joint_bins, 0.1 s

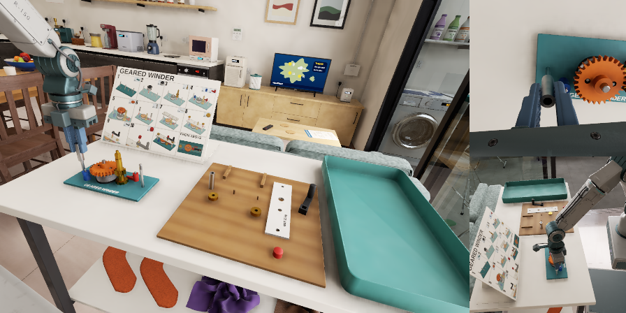R joints -54 33 -23 109 19 42 -1, 451 283 94, 0 0 -100, 36 -93 0, 15. Torso joints 525. Camera 100 -329 406, 82 33 -46, 42 -90 10

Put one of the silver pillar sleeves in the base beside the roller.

130 131 130 129 130 124 127 18 128
